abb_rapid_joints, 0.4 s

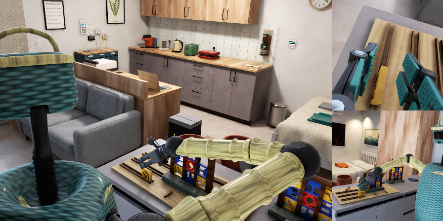R joints 111 55 62 122 80 26 20, 717 -79 113, 44 63 -64, 82 -57 0, 40. Torso joints 689. Base. Camera -429 -320 821, 93 12 -36, 15 -99 4
MoveAbsJ [111.3,54.6,62.2,122.4,79.5,26.2,20.0], vmax, fine, tool0;
g_MoveTo 40.1;
Set_torso [689.0];
Set_base [0.0,0.0,0.0];

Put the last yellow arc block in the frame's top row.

MoveAbsJ [110.0,54.5,61.6,122.4,77.0,25.2,21.1], vmax, fine, tool0;
